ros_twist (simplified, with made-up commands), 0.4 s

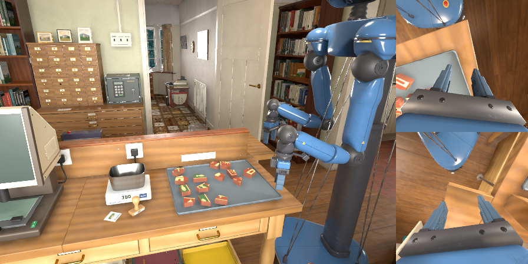R 270 -249 95, 0 0 -100, 76 65 0, 72. L 377 254 93, 4 1 -100, 24 97 2, 47. Base. Camera 732 1135 642, -1 -94 -34, -100 1 0

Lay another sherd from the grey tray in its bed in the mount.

right_twist: {linear: {x: 0.000, y: 0.000, z: 0.000}, angular: {x: 0.00, y: 0.00, z: 0.00}}
right_gripper: {position: 0.072}
left_twist: {linear: {x: 0.253, y: 0.005, z: -0.004}, angular: {x: -0.02, y: 0.06, z: -0.06}}
left_gripper: {position: 0.047}
cmd_vel: {linear: {x: 0.000, y: 0.000}, angular: {z: 0.000}}
